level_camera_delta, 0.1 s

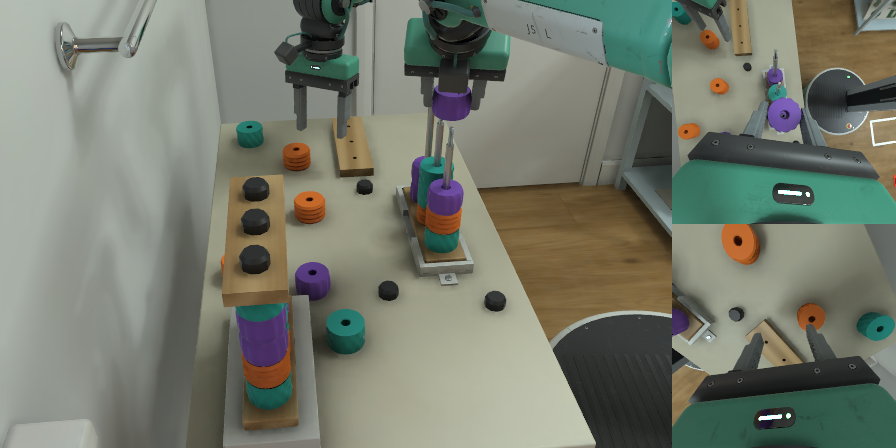R -33 532 996, -4 99 -11, -91 1 42, 64. L 138 367 758, 10 85 52, 98 0 -18, 46. Base. Camera 616, -1 59 80, 100 2 0

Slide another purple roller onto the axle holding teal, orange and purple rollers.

R463511514510500496500 L500500499500500500490 B500500500
